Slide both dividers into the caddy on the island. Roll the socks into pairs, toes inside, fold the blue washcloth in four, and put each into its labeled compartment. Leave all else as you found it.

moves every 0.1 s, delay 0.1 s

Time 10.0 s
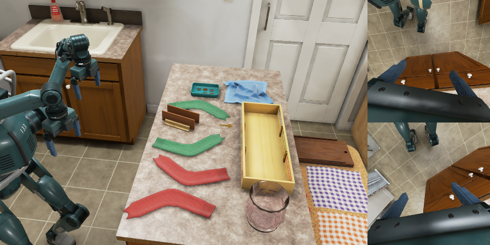C539 R396698465500600500547500588110e327661444 L402688535500600500547500588110e369667594

hold
R500499500 L500499500
R500495500e500495500 L500495500e500495500
R500489500e500488500 L500489500e500489500
R500484500e500483500 L500484500e500483500
R500480500e500481500 L500480500e500480500
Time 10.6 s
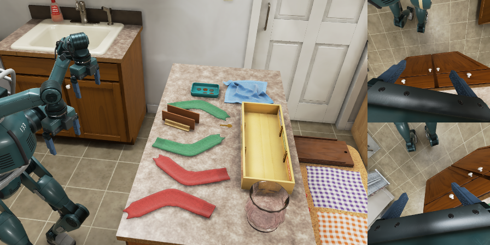C539 R396696465500600500547500588110e327659444 L402686535500600500547500588110e369665593

R500475500e501480501 L500475500e500478498
R500474500e501480501 L500474500e500477498
R500477501e500479501 L500477500e500478499
R500480500e500479500 L500480500e500479500
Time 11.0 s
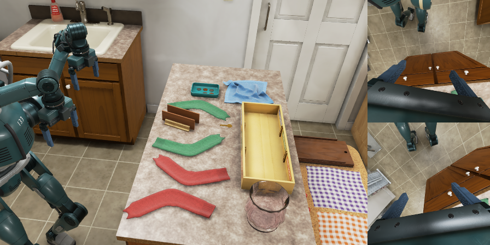C539 R396685465500600500547500588110e327651444 L402675535500600500547500588110e369656593

R500480500e500479500 L500480500e500480500
R500479500e500480500 L500479500e500479500
R500480500e500479500 L500480500e500480500
R500480500e500479500 L500480500e500479500
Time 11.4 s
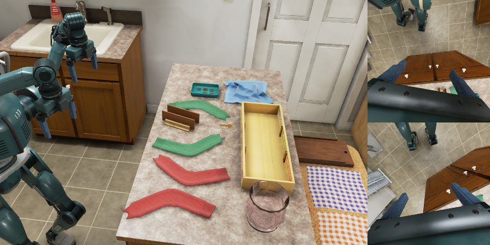C539 R396676465500600500547500588110e327642444 L402666535500600500547500588110e369647593

R500479500e500479500 L500479500e500479500
R500479500e500479499 L500479500e500479500
R500480500e500479500 L500479500e500479500
R500479500e500479500 L500480500e500479500
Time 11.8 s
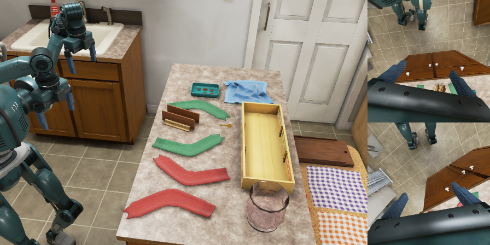C539 R396667465500600500547500588110e327633444 L402657535500600500547500588110e369638593

R500479500e500479500 L500480500e500479500
R500480500e500479500 L500480500e500480501
R500480500e500479500 L500479500e500480500
R500479500e500479500 L500479500e500480500
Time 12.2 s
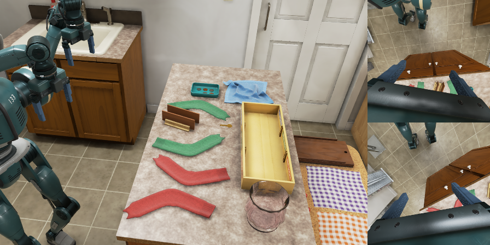C539 R396658465500600500547500588110e327624444 L402648535500600500547500588110e369629593

R500479500e500479500 L500480500e500479500
R500479500e500479500 L500480500e500479500
R500481500e500479499 L500481500e500480501
R500485500e499479498 L500484500e501481503
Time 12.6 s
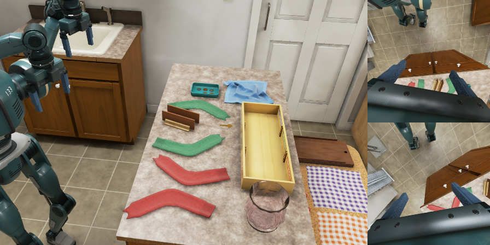C539 R396649465500600500547500588110e327615444 L402640535500600500547500588110e369620593

R500491500e499484498 L500490500e501487503
R500496500e499493500 L500496500e500494501
hold
hold
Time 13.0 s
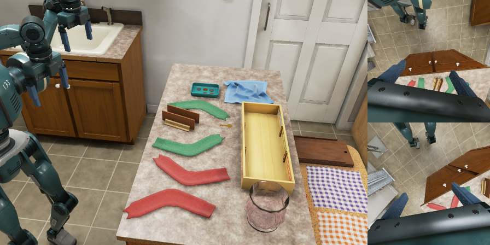C539 R396645465500600500547500588110e327608444 L402635535500600500547500588110e369614594

hold
hold
hold
L501500501499499500500
L502499502498498499500
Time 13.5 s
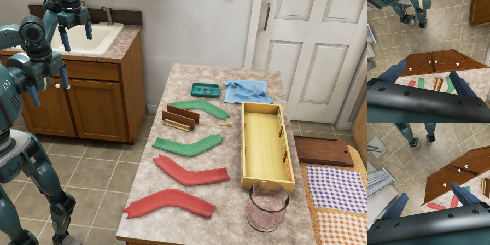C539 R396645465500600500547500588110e327608444 L402635535500600500547500588110e369614594

L504499504497496498500
L506499506495494498500e495503509
L508500508493493498500e493505512
L509499509491492497500e493507514
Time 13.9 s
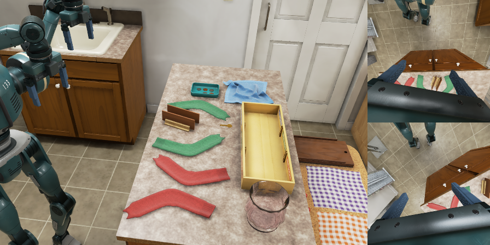C539 R396645465500600500547500588110e327608444 L404635537503600494541505591110e368615596

L511499511490490496500e493510516
L513499512489489496500e492512518
L515500514487488497500e492514519
L517500515485487497500e492517521
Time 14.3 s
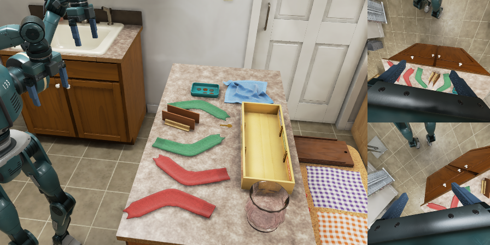C539 R396645465500600500547500588110e327608444 L410634541510597479527518595110e365619603

L519501516484486496500e492519522
L520501516483485496500e492522522
L521502515481485497500e494525521
L523503514480486498500e496528521
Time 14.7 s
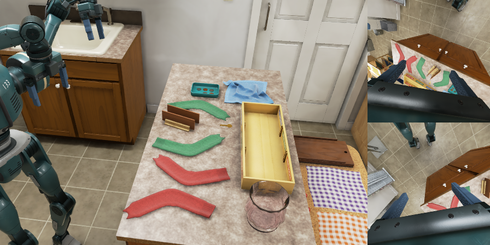C539 R396645465500600500547500588110e327608444 L418635548521589459508540591110e362628612

L525504513479486499500e498530520
L526504511477486499500e500532518
L526504508476488500500e503535516
L527504503476489501500e508535512
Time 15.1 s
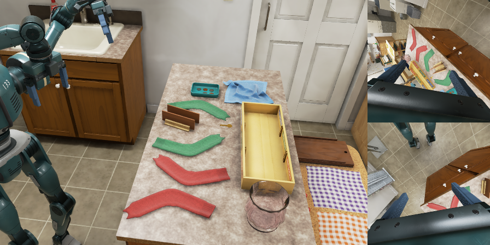C539 R396645465500600500547500588110e327608444 L429636553533571437492568573110e361641621

L528504497476490501500e511536509
L528504491476491502500e514536506
L527501485476493503500e518534502
L525498478476496503500e521532498
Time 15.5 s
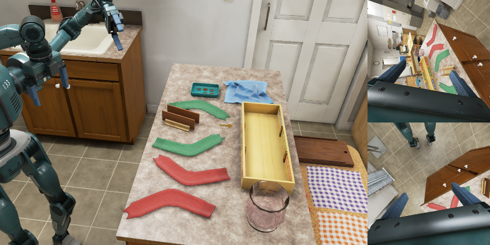C539 R396645465500600500547500588110e327608444 L440637552541546421481589541110e365656625

L522496470477498503500e523529495
L519492463477499503500e527524491
L515487457479501503500e529520486
Re500499500 L511486452481502502500e531515483
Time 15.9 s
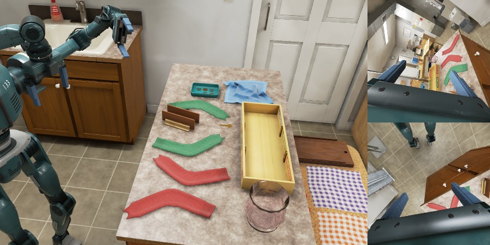C539 R396645465500600500547500588110e327608444 L449635538541518411475597508110e376669622

Re500500500 L508486449485502499500e529508481
L505488450490502494500e527502480
Re500498499 L505495453496501490500e522497483
Re500500499 L506503459501498485500e516493486
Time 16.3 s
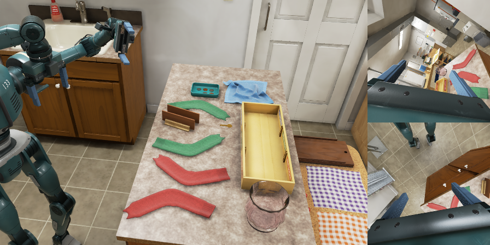C539 R396645465500600500547500588110e327608444 L452630519538500408477597491110e389673614

L506509466506496481500e511492489
L507514472509495478500e508492491
L506517476511495475500e506492493
L505519480513496474500e504490494
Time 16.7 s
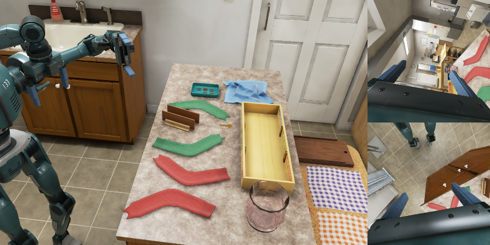C539 R396645465500600500547500588110e327608444 L455634502542495409509600499110e394670609

L503519482513497474500e502490497
L501518484513497474500e503490495
L499519484513498474500e502492497
L496518485513500475500e502490496
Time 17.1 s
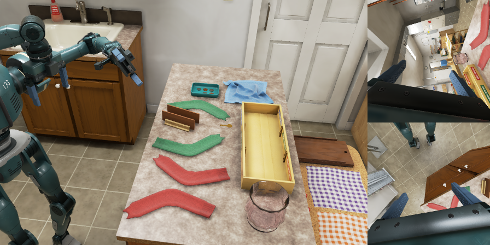C539 R396645465500600500547500588110e327608444 L456642495545495411546587518110e396666607

L494517487512501476500e501490497
L493516489511502477500e500491498
L492516490511502478500e500491498
L491515492510502479500e500490498
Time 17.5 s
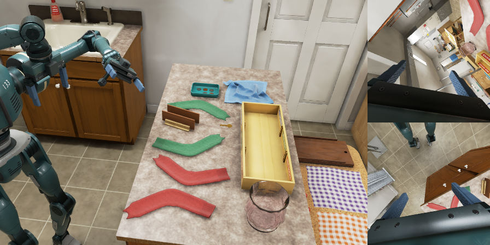C539 R396645465500600500547500588110e327608444 L453649489541495409574561530110e396662605

L490515493509503481500e500492499
L490516494509504482500e498491500
L490515495508504483500e498491500
L490513496508503485500e498491499
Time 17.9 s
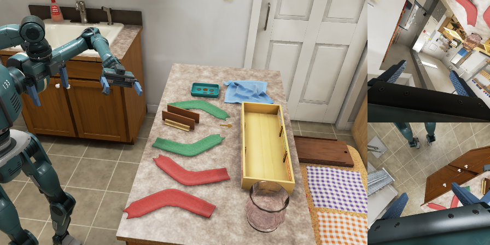C539 R396645465500600500547500588110e327608444 L449656486535496407589533532110e396658605

L491512498507503487500e498493500
L492511499506504488500
L493511499505504490500
L494510499504503491500
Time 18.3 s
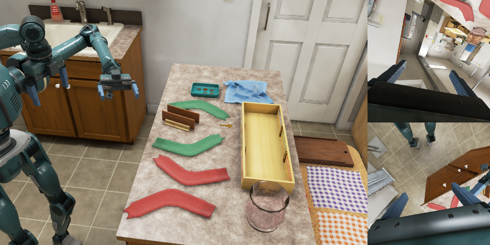C539 R396645465500600500547500588110e327608444 L445661485530498405595512529110e395655605

L494508499504502493500
L496506500503502495500
L497503500502501496500
L498502500e499497499
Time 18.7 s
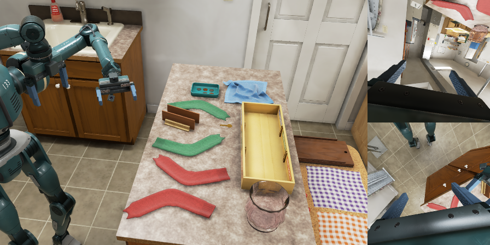C539 R396645465500600500547500588110e327608444 L443664485526500404596501526110e395654605

Le499496499
hold
hold
hold
R497509492498504499460e494498491
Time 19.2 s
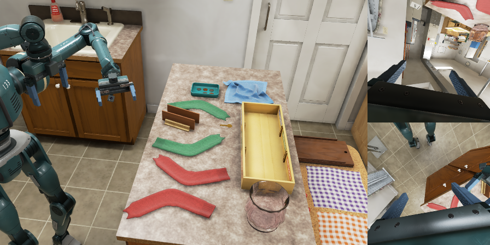C539 R396645465500600500547500588110e327608444 L442664485526500404596500526110e395653605

R493519484497509498460e488496480
R488528475495514497460e484497469
R486534470494518496500e484501463
R485538468493519495500e486505461
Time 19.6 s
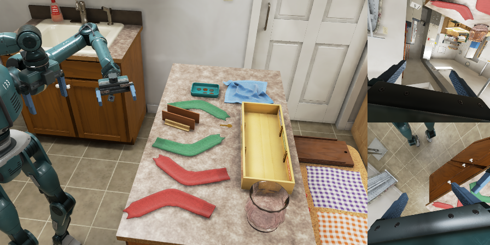C539 R393652459502600495557503582110e323607436 L442664485526500404596500526110e395653605

R485538467493519496460e489509462
R485538467493519496460e491511465
R485538468493519495460e490509472
R484537468493519495460e490510476
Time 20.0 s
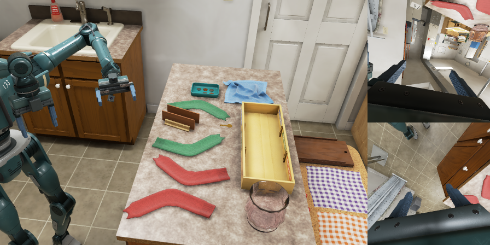C539 R387669445506598484578505562080e317610420 L442664485526500404596500526110e395653605

R483537468493519496465e492509479
R484538467493519496500e495512479
R484537467493519496500e498515477
R484537468493520496500e499518477
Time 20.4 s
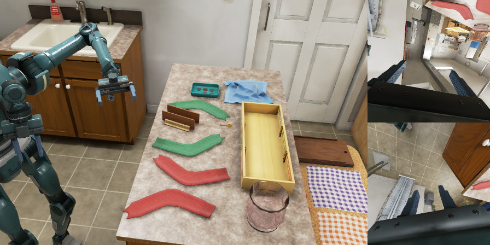C539 R380685431507596472593505537044e314615410 L442664485527500404596500527110e395653605

R484535470493519496500e500520477
R487530475495515496500e500518482
R491521482496511497500e500514486
R495511490
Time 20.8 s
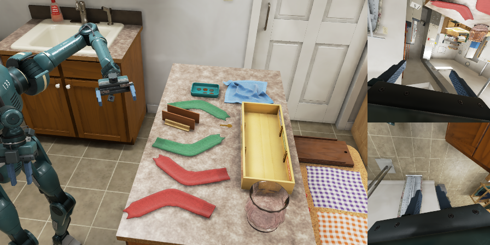C539 R374700418504592462599501511036e313623401 L442664485527500404596500527110e395653605

R498504497499502500500
hold
hold
hold
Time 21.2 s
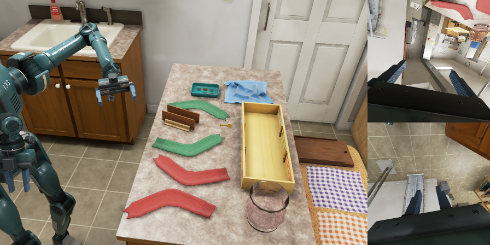C539 R372703416503591459600500506036e314625399 L442664485527500404596500527110e395653605

B503500505
B508501513
B514503523
B520504533
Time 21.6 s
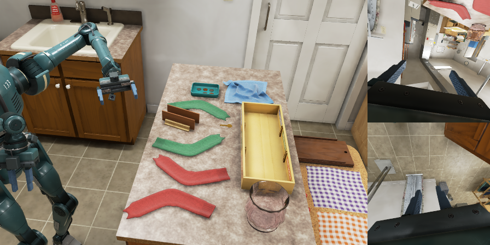C539 R376703417504591459600500508036e317625399 L444664488529500404596500529110e394653606

B525505542
B530506550
L501500500 B534508557
B538509564
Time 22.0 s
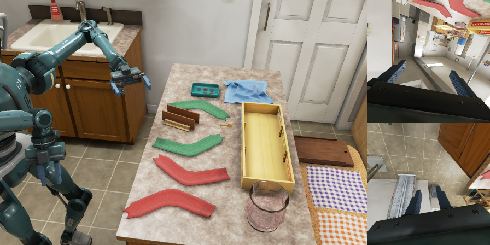C539 R396703423508591460598500519036e340625398 L455664501539500408592500539110e392653613

B541509570
B544510575
B546511578
B548512580
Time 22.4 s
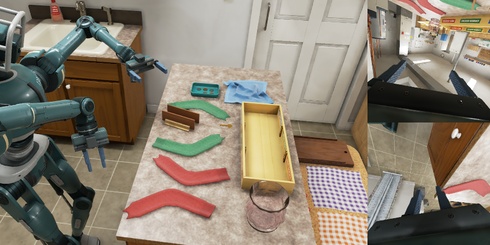C539 R433703443517591463591500542036e379625405 L473664533560500420580500560110e386653626

B549512581
B548511582
B547511581
B546511578
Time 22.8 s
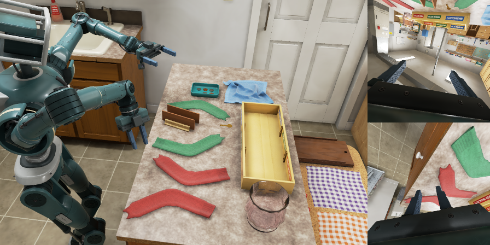C539 R467703473525591468578500563036e423625422 L483664570577500437563500577110e377653638

B544511575
B542510570
B538509565
B534507558
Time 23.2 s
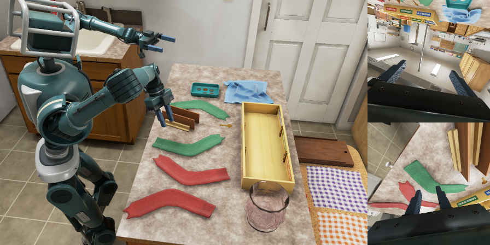C539 R489703506532591474562500578036e459625448 L484664604589500455545500589110e365653648

B530506551
B526505542
B520504534
B514503524
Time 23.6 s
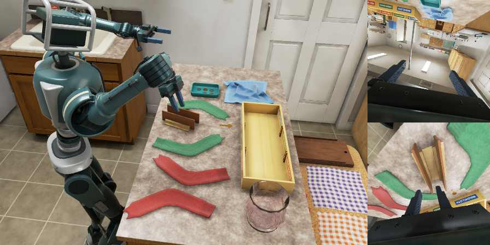C539 R500703530535591479550500586036e480625470 L481664627595500469531500595110e356653652

R499499499 B509501515
hold
hold
hold
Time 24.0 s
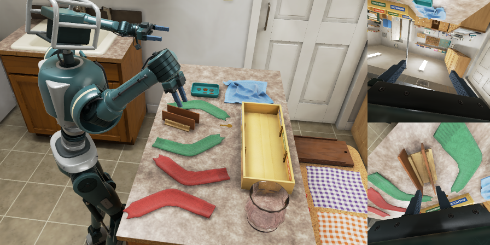C539 R502703536536591481547500588036e486625477 L480664632596500472528500596110e353653654

hold
hold
hold
hold
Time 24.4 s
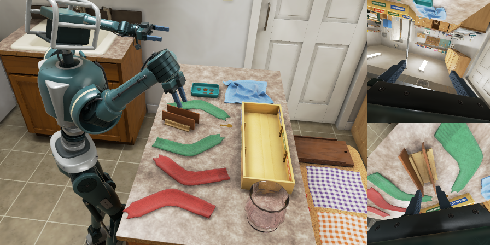C539 R502703536536591481547500588036e486625477 L479664632596500472528500596110e353653654

R499500501
R497501505500499500500
R496503509
R495504510500499500500
R495503510500498500500
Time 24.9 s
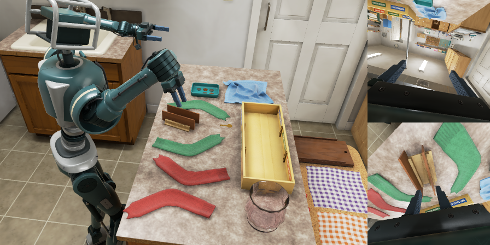C539 R501703538536591481546500589036e486625479 L479664632596500472528500596110e353653654

R496501506
hold
hold
hold
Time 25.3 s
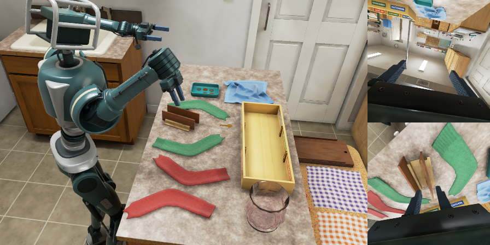C539 R499704541536591482545500589036e486625482 L479664632596500472528500596110e353653654

R505508498
R510516496
R508521496e511514499
R503523498500499500464e513518501
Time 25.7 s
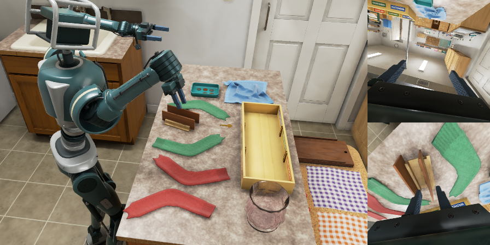C539 R502708539536591482545500589036e487627481 L479664632596500472528500596110e353653654

R500523500e511516503
R500519500
R500511500
R500504500
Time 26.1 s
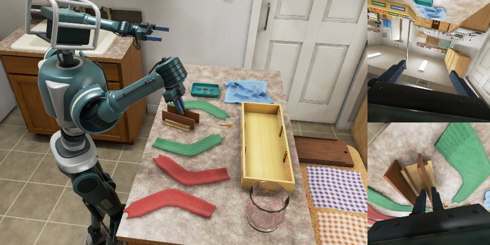C539 R502716539537591482544500590015e492633483 L479664632596500472528500596110e353653654

hold
hold
R500489500
R500477500
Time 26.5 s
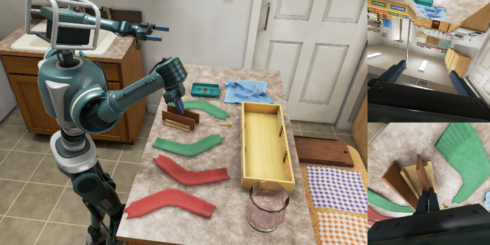C539 R502717539537591482544500590004e492633483 L479664632596500472528500596110e353653654

R500467500
R502463499
R511461497500499500500
R522464493500498500500e493492482
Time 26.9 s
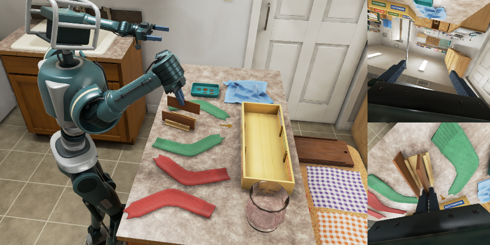C539 R503703539537591482544500590004e489629479 L479664632596500472528500596110e353653654

R536477489500496500500e498500481
R546492486500495500500e503509481
R551500484500495500500e507515482
R552500484500494499500e511522483
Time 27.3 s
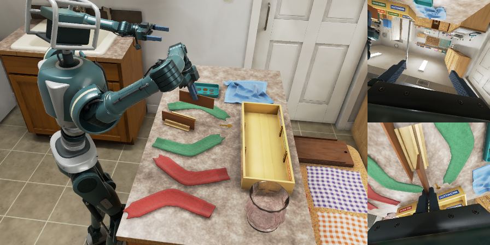C539 R519695534537592485538500592004e488629470 L479664632596500472528500596110e353653654

R551500484500494499500e511522486
R551500484500495499500
R551500484500495499500
R551500484500494499500
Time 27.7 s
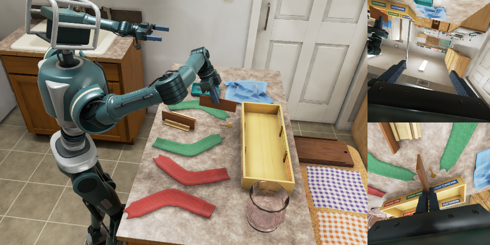C539 R541695527538592488531500595004e492638464 L479664632596500472528500596110e353653654

R551500484500494499500
R551499485500494499500
R550499485500494499500
R550499486500494499500
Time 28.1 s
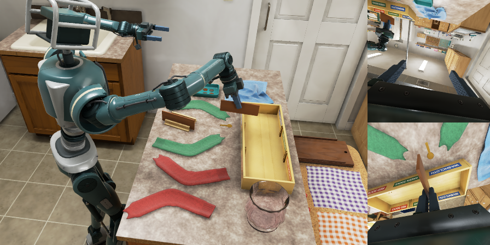C539 R563695519539592491523500597004e495643465 L479664632596500472528500596110e353653654

R550499485500494499500
R548501487500495499500
R536506491500496499500
R521511496
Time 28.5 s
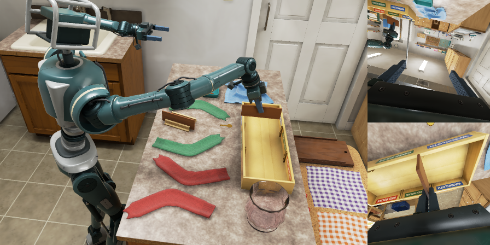C539 R582695513540592494516500599004e499649473 L479664632596500472528500596110e353653654

R509508499
hold
hold
hold
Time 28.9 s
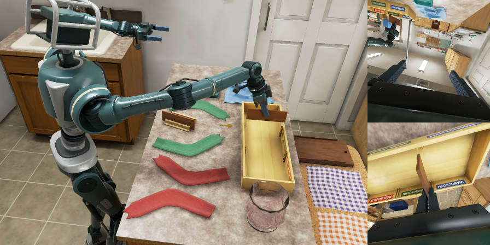C539 R587698511541591494514500599004e500652477 L479664632596500472528500596110e353653654

hold
hold
R499502501499500498500
R499505502499500495500
R499506501499500493500
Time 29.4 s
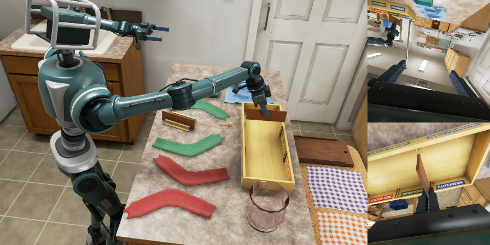C539 R587699512543590493514501599004e500652477 L479664632596500472528500596110e353653654

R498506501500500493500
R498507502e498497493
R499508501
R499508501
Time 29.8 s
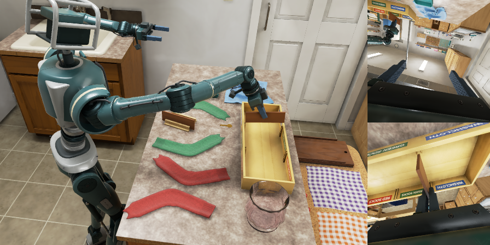C539 R586702512549587493514500599004e499651471 L479664632596500472528500596110e353653654

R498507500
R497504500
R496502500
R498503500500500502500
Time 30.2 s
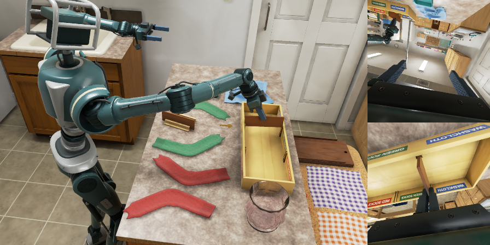C539 R586704513549587493514500599004e499652471 L479664632596500472528500596110e353653654

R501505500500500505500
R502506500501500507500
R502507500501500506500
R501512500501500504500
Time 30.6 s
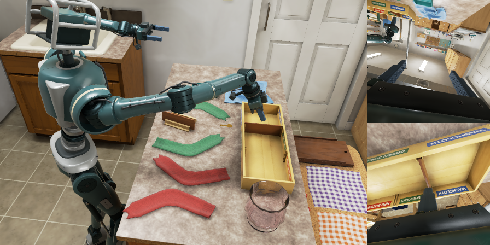C539 R586706513544590494514500599000e500653473 L479664632596500472528500596110e353653654

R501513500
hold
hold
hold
